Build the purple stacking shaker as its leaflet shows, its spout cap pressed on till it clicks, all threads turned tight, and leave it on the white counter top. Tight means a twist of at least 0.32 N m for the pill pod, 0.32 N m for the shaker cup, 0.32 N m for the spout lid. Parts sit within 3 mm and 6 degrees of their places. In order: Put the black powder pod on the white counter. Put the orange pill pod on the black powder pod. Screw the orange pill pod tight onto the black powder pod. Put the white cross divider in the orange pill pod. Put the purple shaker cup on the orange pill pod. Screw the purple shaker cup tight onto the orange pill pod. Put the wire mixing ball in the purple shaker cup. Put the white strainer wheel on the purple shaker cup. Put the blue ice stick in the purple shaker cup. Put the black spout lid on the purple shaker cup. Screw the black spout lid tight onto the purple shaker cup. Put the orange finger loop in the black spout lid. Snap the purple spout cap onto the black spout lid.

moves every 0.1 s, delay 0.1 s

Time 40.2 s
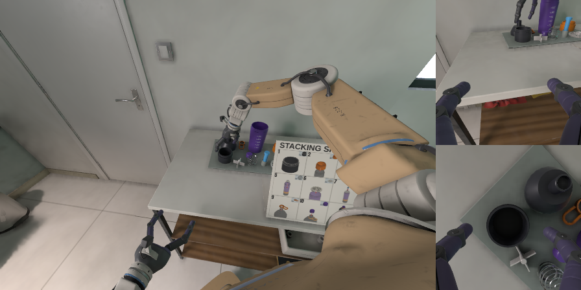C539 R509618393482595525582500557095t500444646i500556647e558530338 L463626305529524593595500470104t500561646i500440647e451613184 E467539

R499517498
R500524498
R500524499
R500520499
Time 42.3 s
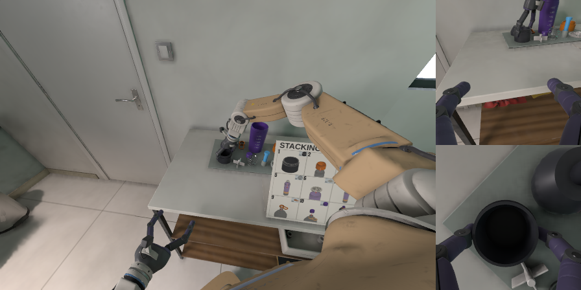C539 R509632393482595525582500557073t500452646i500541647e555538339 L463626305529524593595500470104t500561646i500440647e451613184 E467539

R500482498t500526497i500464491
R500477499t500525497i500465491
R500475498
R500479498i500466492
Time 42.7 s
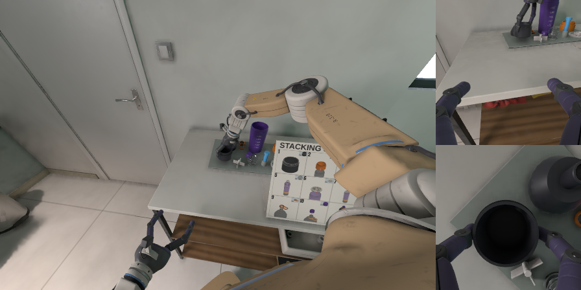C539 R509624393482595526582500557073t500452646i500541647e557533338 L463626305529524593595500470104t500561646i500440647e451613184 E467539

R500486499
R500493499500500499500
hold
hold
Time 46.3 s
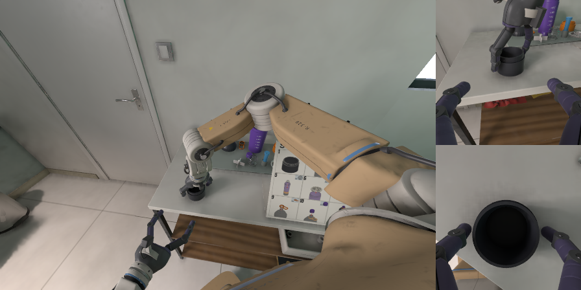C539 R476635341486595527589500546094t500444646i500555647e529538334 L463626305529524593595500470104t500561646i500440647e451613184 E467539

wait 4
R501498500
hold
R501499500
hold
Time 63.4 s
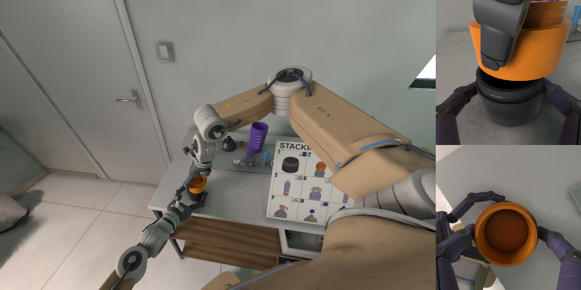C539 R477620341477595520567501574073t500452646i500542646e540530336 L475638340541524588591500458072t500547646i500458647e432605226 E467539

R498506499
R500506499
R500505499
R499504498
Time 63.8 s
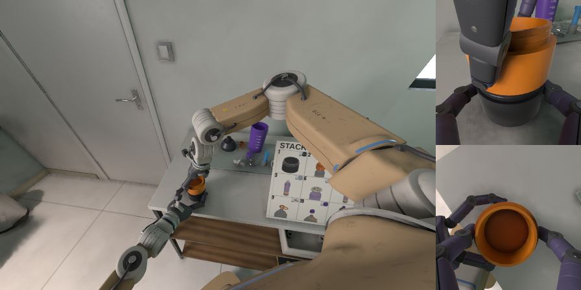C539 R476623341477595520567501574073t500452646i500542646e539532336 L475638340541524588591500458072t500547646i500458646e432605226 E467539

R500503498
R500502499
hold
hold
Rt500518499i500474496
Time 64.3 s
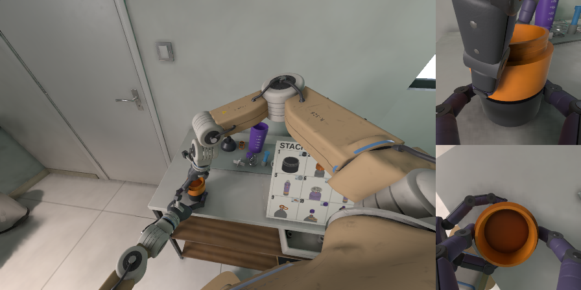C539 R476625341477595520567501574076t500451646i500544646e539533336 L475638340541524588591500458072t500547646i500458646e431605226 E467539

Rt500505500i500492500
Rt500499500i500501500
Rt500497500i500503500
Rt500495500i500506500
Rt500490500i500512500
Rt500494500i500510500
Rt500499500i500505500
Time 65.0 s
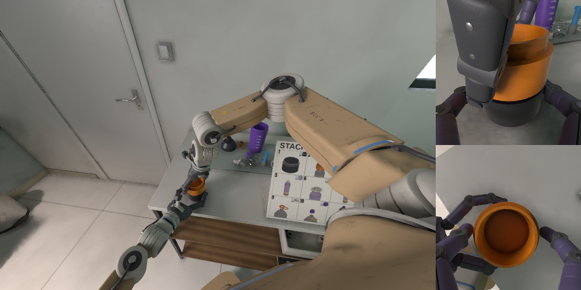C539 R476625341477595520567501574095t500442646i500554647e539534336 L475638340541524588591500458072t500547646i500458646e432605226 E467539

R500499498
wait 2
R500498499499500498500
R500498499497500496500
R499498498494500492500
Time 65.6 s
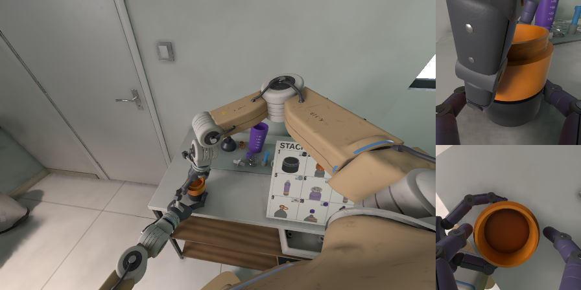C539 R476625341479596518567500574094t500444646i500555647e537533336 L475638340541524588591500458072t500547646i500458646e431605226 E467539

R498497498491500490500
R498497499490500489500
R498497499491500489500
R499498498494500492500
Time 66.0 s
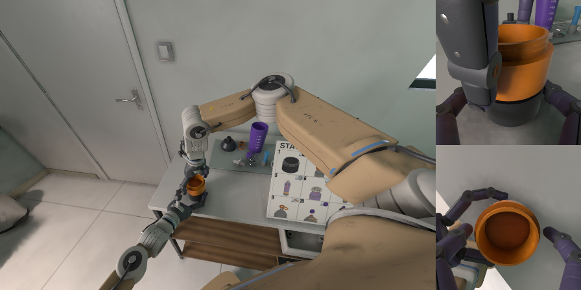C539 R476625341494600505567500574094t500444646i500555647e527533332 L475638340541524588591500458072t500547646i500458646e432605226 E467539

R499498498496499495500
R500498499498496498500
R501498499500492500500
R501499499501490500500
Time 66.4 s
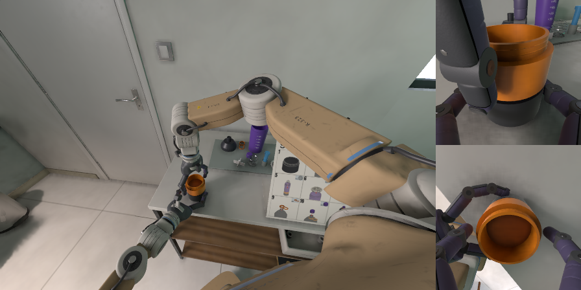C539 R476625340500600499564500577094t500444646i500555647e524532330 L475638340541524588591500458072t500547646i500458646e432605226 E467539

R500499499501490500500
R500498499500491500500
R501498499500491500500
R501499500500490500500
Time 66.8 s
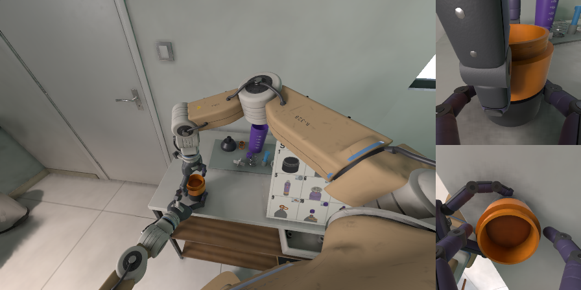C539 R476625341500600500552500585094t500444646i500555647e524532330 L475638340541524588591500458072t500547646i500458646e432605226 E467539

R501499500500490500500
R500498499500491500500
R500498499500492500500
R501499499500495500500
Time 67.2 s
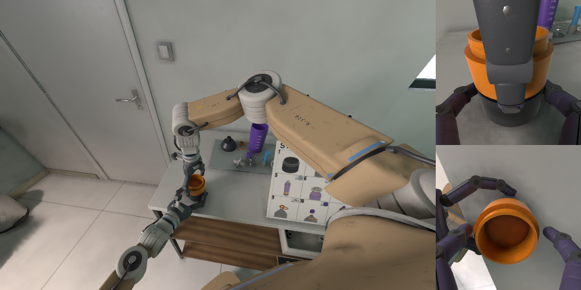C539 R476625341500600500539500592094t500444646i500555647e524531330 L475638340541524588591500458072t500547646i500458646e432605226 E467539

hold
hold
R500498499t500503500i500499500
Rt500515500i500488500
Rt500513500
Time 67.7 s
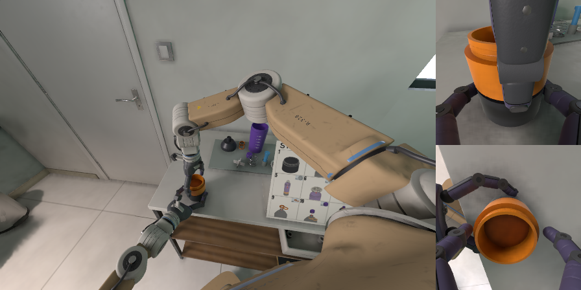C539 R476625341500600500536500593092t500446646i500554647e524531330 L475638340541524588591500458072t500547646i500458646e432605226 E467539

Rt500505500i500488500
Rt500498500i500498500
Rt500509500i500483499
Rt500522498i500470495
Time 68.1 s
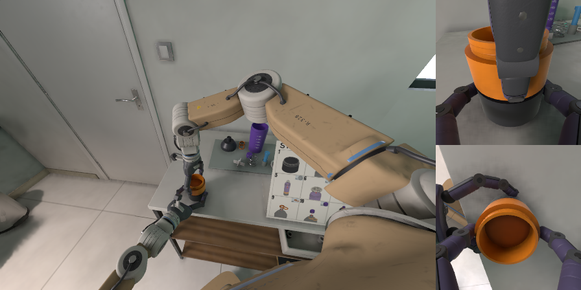C539 R476625341500600500536500593078t500450646i500545647e524531330 L475638340541524588591500458072t500547646i500458647e432605226 E467539

Rt500526497i500466493
Rt500528496i500462490
R501499498501507500500t500531494i500461490
R501499498501518500500
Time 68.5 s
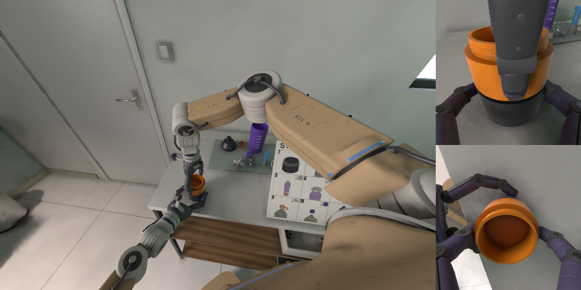C539 R476625341500600500541500591074t500453646i500543647e524531330 L475638340541524588591500458072t500547646i500458647e432605226 E467539

R501498498500532500500t500530495
R501499498500545500500
R501499498500552500500
R501498498500553500500e500503501
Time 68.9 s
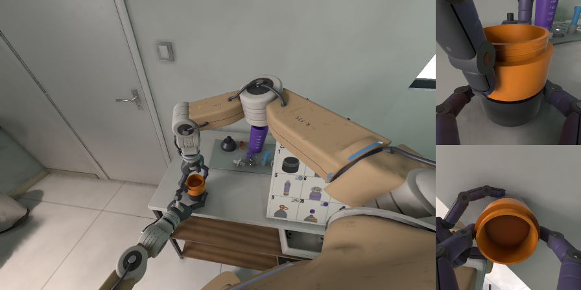C539 R476625341500600500586500550074t500453646i500544647e525535331 L475638340541524588590500457072t500547646i500458647e432605226 E467539

R501499497500553500500
R501499497500554499500e497500499
R501499497500554499500e496498498
R500498497500555500500e499500500 Li500533493
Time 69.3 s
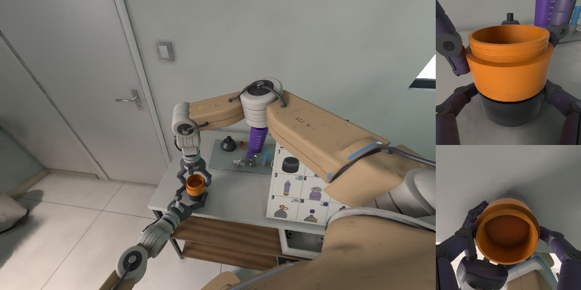C539 R476625340500600500596500473074t500453646i500543647e525534331 L475638340541524588590500457072t500547646i500458647e432605226 E467539

R500498497500555500500e498500499
R500499497500555500500
R499498497500553500500e496500497
R499498497500553500500e495498496
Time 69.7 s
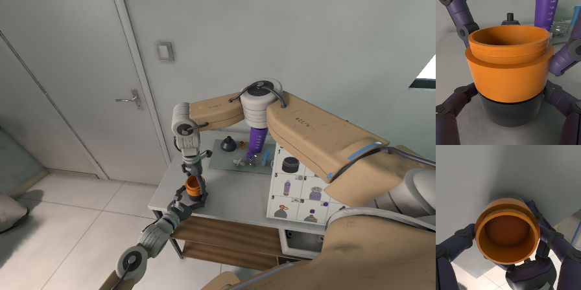C539 R476625340500600500545500410074t500453646i500543647e525535331 L475638340541524588590501457072t500547646i500458647e432605226 E467539

R499499497500553500500
R499498498499553500500e496500497
R499498498499553500500
R499498498500554500500e496500497
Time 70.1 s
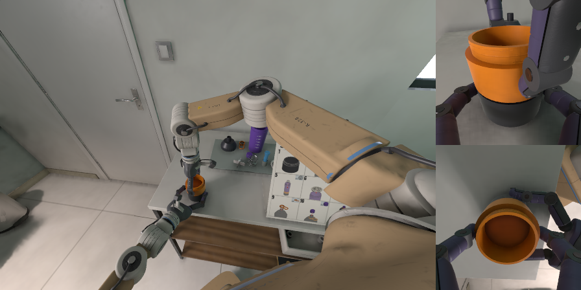C539 R476625340500600500466500406074t500453646i500543647e524534331 L475637340541524588590500457072t500547646i500458647e431605226 E467539

R499498499500554500500e496500498
R499498499500554500500e496502497
R499498499500554500500e497501499
R499498499500553501500e498499498
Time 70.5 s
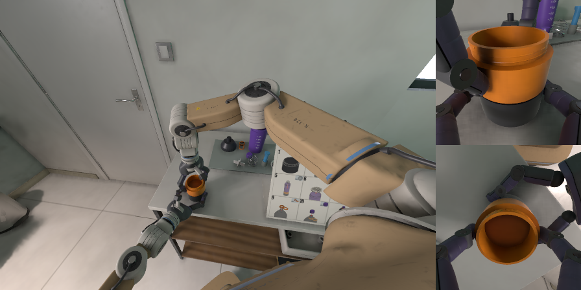C539 R475625340501600500408501462074t500453646i500544647e523534330 L475637340541524588590500457072t500547646i500458647e431605226 E467539

R499498500500553501500
R500498500500554500500e498501500
R501499500500554500500e498500499 Lt500477497i500535492
R501498500500553500500e499500500
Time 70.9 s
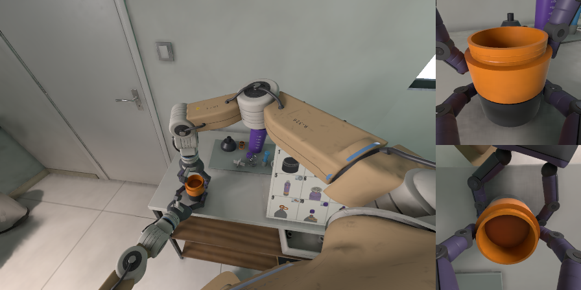C539 R475625341500600500408500540074t500453646i500544647e523535330 L475638340541524588590500457072t500547646i500458647e431605226 E467539

R501498500500547501500
R501498500500537500500t500527496i500463491
R500498499500522500500t500513499i500482498
R500498499501509500500t500499500i500500501
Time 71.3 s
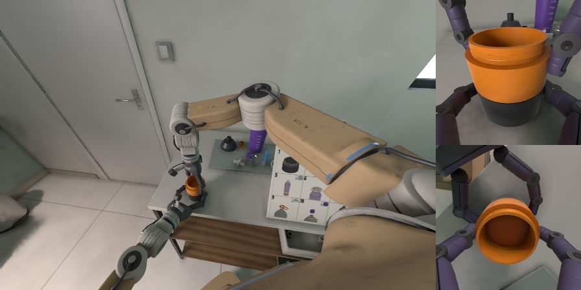C539 R475625341500600499443500582074t500453646i500544647e524537331 L475638340541524588590500457072t500547646i500458647e431605226 E467539

Rt500498500i500502500
Rt500497500i500504500
Rt500493500i500510499
Rt500493500i500509500
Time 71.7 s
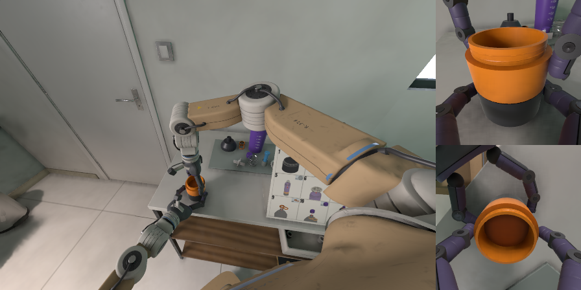C539 R475625341500600500445500583084t500447646i500549647e524537331 L475638340541524588590500457072t500547646i500458647e432605226 E467539

Rt500497500i500506500
Rt500501500
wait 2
R500499498500493500500
R500499498500483500500
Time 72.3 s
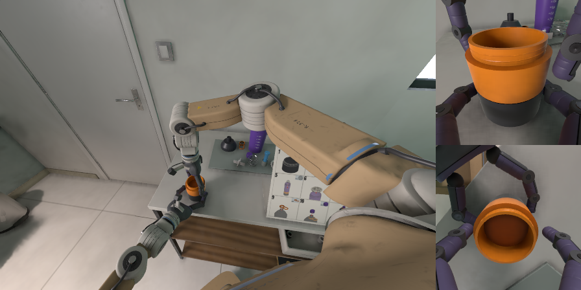C539 R475625341500600500444500583092t500445646i500554647e524537331 L475638340541524588591500457072t500547646i500458647e432605226 E467539

R500498497500471500500e496491497
R500498497500460500500
R500498498500454500500
R500499498500452500500
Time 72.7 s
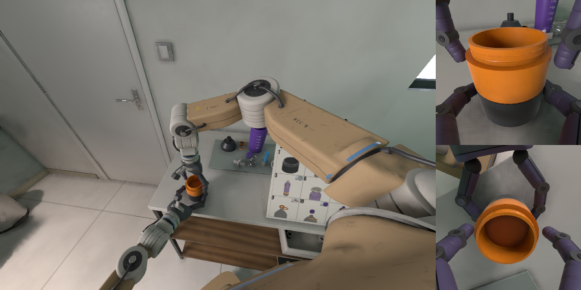C539 R475626341500600500411500546092t500445646i500554647e523533330 L475638340541524588591500458072t500547646i500458647e432605226 E467539

R500499497500451500500
R500498497500452500500
R500498497500452500500e495489495
R501498498500451500500
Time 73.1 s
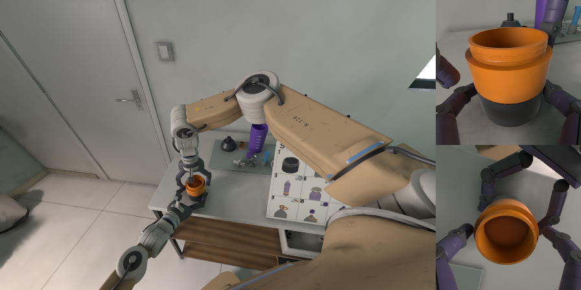C539 R475625340500600500403500474092t500445646i500554647e522529329 L475638340541524588591500458072t500547646i500458647e432605226 E467539

R502498498500451500500e498496498
R502498498500451500500
R501499498500452500500e499502500
R501499498500451500500e500505501
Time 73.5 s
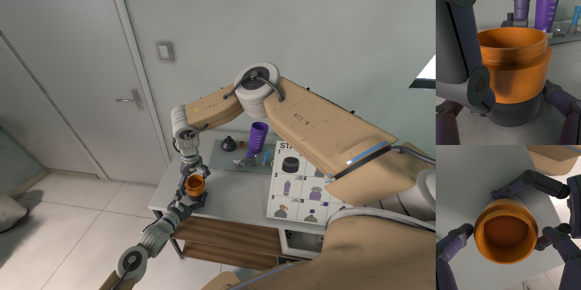C539 R475625340500600500447500415092t500445646i500554647e522527328 L475638340541524588591500458072t500547646i500458647e432605226 E467539

R502499498500451500500
R502498499500452500500e500500500
R501498499500458500500
R501499499500469500500t500502500e499502500
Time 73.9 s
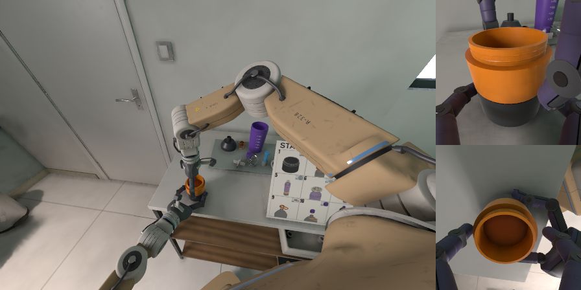C539 R476625340500600499517499401092t500445646i500554647e522527328 L475638340541524588591500458072t500547646i500458647e432605226 E467539

R501498498501480500500t500512500i500489500
R501499498t500512500
R500499498500498500500t500499500i500489499
R500499498t500499500i500498500
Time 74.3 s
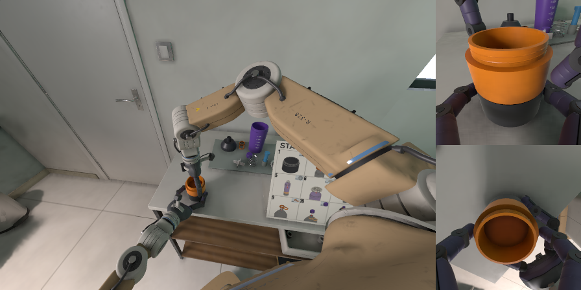C539 R476625340500600500540500408077t500451646i500546647e522527328 L475638340541524588590501457072t500547646i500458647e432605226 E467539

Rt500511500i500485499
Rt500523498i500471495
Rt500526497i500465492
Rt500528496i500461489
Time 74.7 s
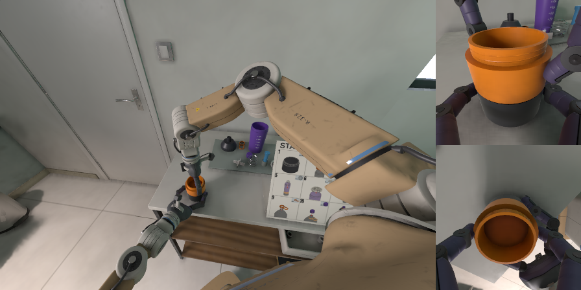C539 R476625340500600500541500409074t500451646i500542647e522527328 L475638340541524588591500457072t500547646i500458647e432605226 E467539

R500498498500508500500t500531495i500461489
R500498498500519500500i500462490
R499499498500532500500t500530496i500463491
R499499498500545500500t500528496i500464491
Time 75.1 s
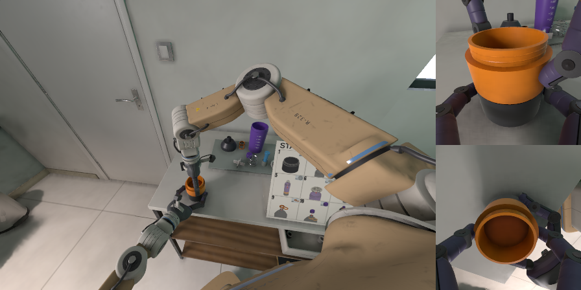C539 R476625340500600500514500401074t500452646i500542646e523529329 L475638340541524588590500457072t500547646i500458647e432605226 E467539

R499498498500552500500
R499498499500553500500i500465492
R499498499500554500500t500527496
R499499499500554500500i500466492
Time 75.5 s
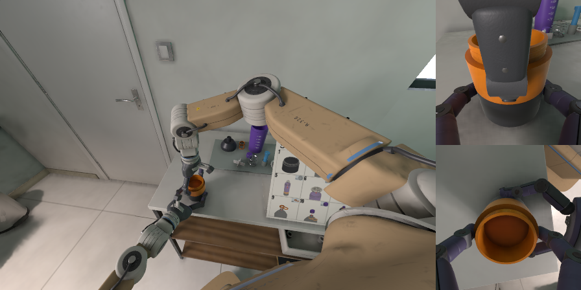C539 R475625340500600500438500422074t500452646i500542647e524534330 L475638340541524588590500457072t500547646i500458647e432605226 E467539

R500499500500553500500e498503500
R500498500500554500500e497499498
R500498500500555500500e498501500
R500498500500555500500t500527496i500464491e498501500
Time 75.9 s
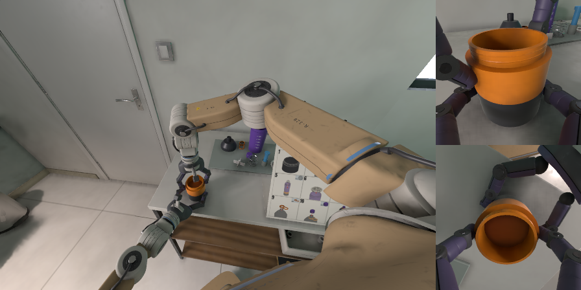C539 R475625340500600500400500491074t500452646i500543647e524535330 L475638340541524588590500457072t500547646i500458647e432605226 E467539

R500498500500549500500
R500498499500538500500e498501499
R501498499500530500500e499497500
R501498499500525500500
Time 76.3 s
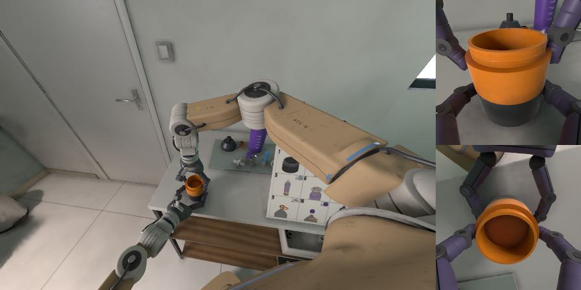C539 R475625341500600500413500549074t500452646i500543646e524535330 L475637340542524587590500457072t500547646i500457647e431605226 E467539

R501498500500521500500
R501498499500517500500
R500498499500512500500
Lt500476497i500537490
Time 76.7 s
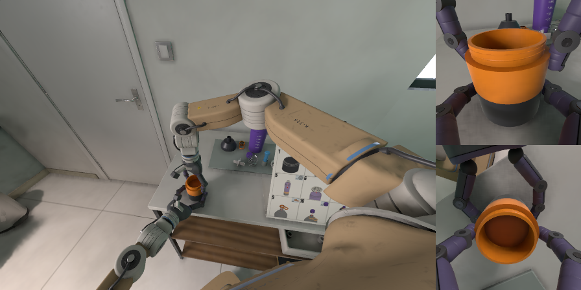C539 R475625341500600500427500568074t500452646i500543646e524536331 L475637340543524587590500456073t500546645i500457647e431605226 E467539

hold
Li500539489
Rt500526497i500465492 Lt500478498i500537491
Rt500513499i500483498 Lt500489500i500518498
Rt500499500i500500501 Lt500501500i500499500
Rt500497500i500502500 Lt500502500i500498500
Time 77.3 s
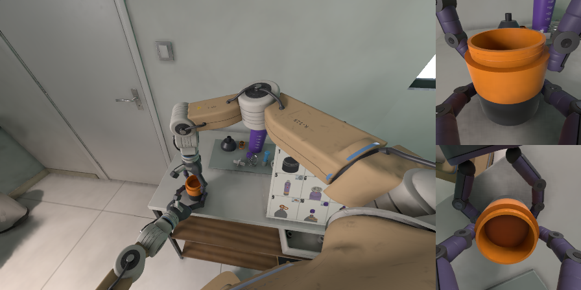C539 R475625341500600500427500568075t500452646i500544647e524536331 L475637340543524587590500456074t500547646i500456647e431605226 E467539

Rt500495500i500503500 Lt500504500i500496500
Rt500493500i500509500 Lt500508500i500490500
Rt500495500i500509500 Li500491499
Rt500499500i500506499 Lt500503500i500494499
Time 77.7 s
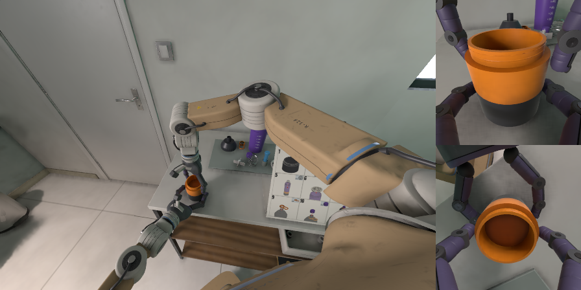C539 R475625341500600499428500569088t500445646i500550647e524536331 L475638340541524588590500457087t500554646i500449648e431605226 E467539

Li500498499
hold
Rt500501500i500499500
R501497498t500498500i500503500 L500498498t500506500i500494500
R501496498 L499498496
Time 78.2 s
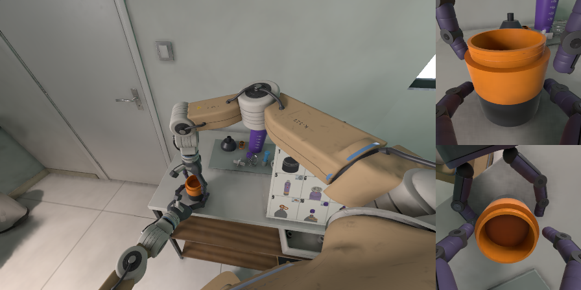C539 R475625341500600499428500570091t500446646i500554646e524536331 L475637340541524588591500458092t500555646i500446646e432605226 E467539

R500490499e498492498 L496497491
R500483499e498484497 L493494484
R500476498e499482497 L489492476
R500472498e499480496 L486490469
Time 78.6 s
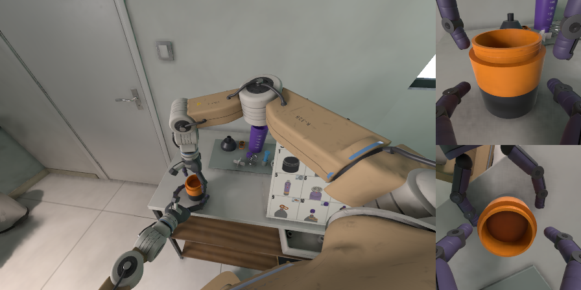C539 R475620341500600500428500570096t500444646i500556646e525530330 L473636335541524588591500458103t500561646i500440647e428608218 E467539

R500475498e498481495 L485490466
R501482498e499486496 L485490467
R501489499e498492497 L488492474
L493495483
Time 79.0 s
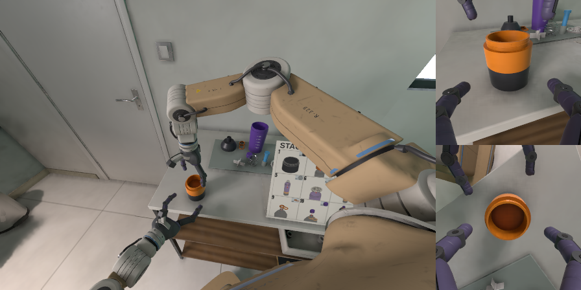C539 R475612341500600500428500570096t500443646i500556646e525523329 L466633322541525588591500458104t500561646i500440647e421611205 E467539

L496497490
hold
hold
hold
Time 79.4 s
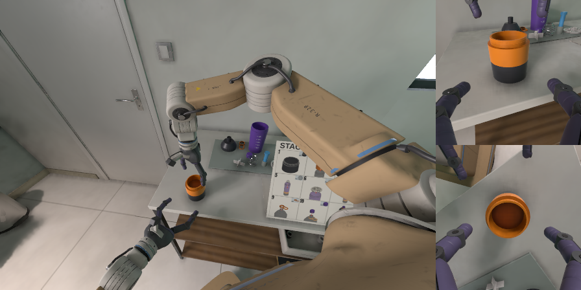C539 R475611341500600499428500570096t500443646i500556646e525523329 L465632318541524588591500458104t500561646i500440647e419611203 E467539

L501498499
Rt500509500i500492500
R503498501501496500500t500514500i500487500
R506497503501489500500i500487500
R510496506500481500500i500487500
R515496509500473500500i500487500
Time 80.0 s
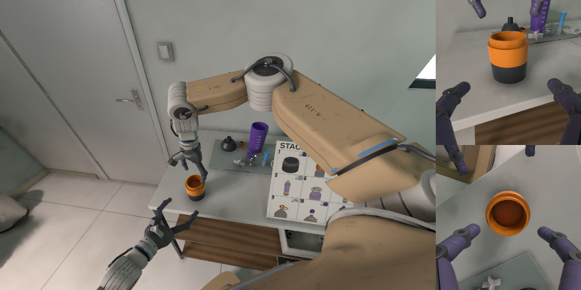C539 R477611342500600500421500561071t500456646i500544646e527522330 L465632318541524588591500458104t500561646i500440647e419611203 E467539

R519497513500468500500t500503500i500488500
R520498514500465500500t500505500i500488500
R522498515501463500500t500512500i500488500e515490502
R524499515501463500500t500512500i500491500e516492503
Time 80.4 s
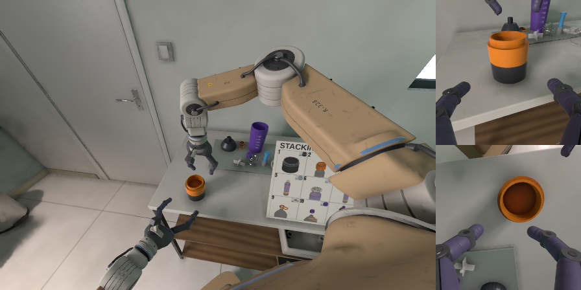C539 R485610348500600500401499515052t500461646i500530646e534518331 L465632318541524588591500457104t500561646i500440647e419611203 E467539

R524500515500464500500t500512500i500496500e517499505
R525501517500463500500t500501500i500498500e518506507
R526502518501464500500t500506499i500488497e517508507
R527502518501464499500t500504500i500498500e516508506
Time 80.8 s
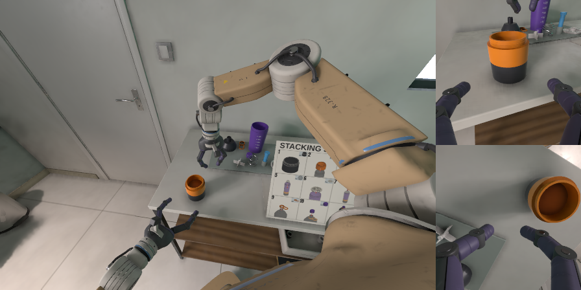C539 R495611356499600500408499461034t500472646i500523646e543519334 L465632318541524588591500457104t500561646i500440647e419611203 E467539

R527503519501463499500i500501501e515508505
R526503519501463499500t500502500i500499500e513507504
R527503520500463499500i500502501e512509504
R527503521500463500500t500501500e511510504
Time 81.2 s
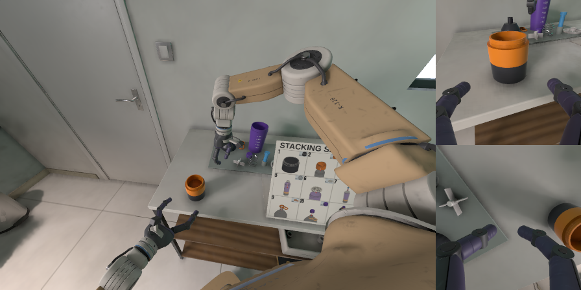C539 R507613365499600500443500418026t500477646i500519646e550523336 L465632318541524588591500457104t500561646i500440647e419611203 E467539

R527503521501464500500i500503501e509505502
R527502521501464499500e504507502
R525502522501464499500e502512503
R523503521501466500500e499510502
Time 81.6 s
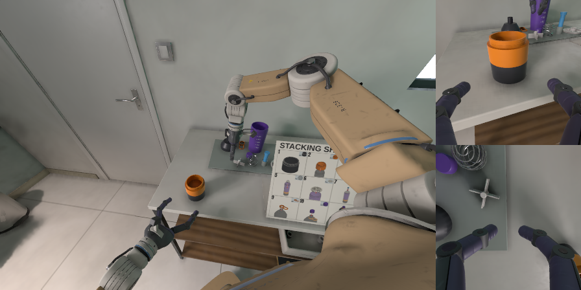C539 R519615375500600500494500400027t500477646i500522647e554526337 L465632318541524588591500458104t500561646i500440647e419611203 E467539

R519505517500472500500e497511502
R514505512501479499500
R507505505501488499500
R503504501
